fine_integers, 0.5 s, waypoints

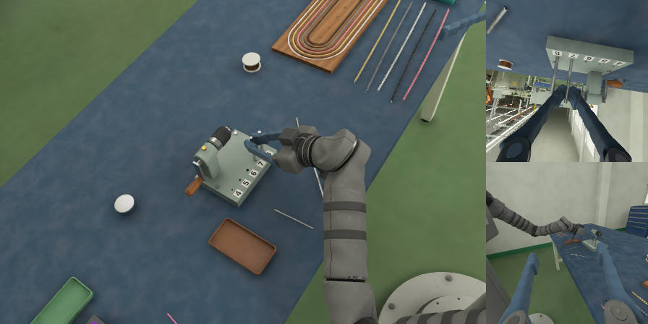R 355 -243 231, 33 94 -7, 94 -32 9, 124. L 676 107 104, 88 0 -47, 0 100 1, 5. Camera 280 534 918, 40 -38 -83, -81 -57 -12
35471,-24303,23138,-14808,-11558,-14753,12400,67642,10703,10367,75,20628,70,525

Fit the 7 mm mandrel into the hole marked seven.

35466,-24312,23141,-14813,-11555,-14752,12400,67581,10758,8994,71,20621,80,0
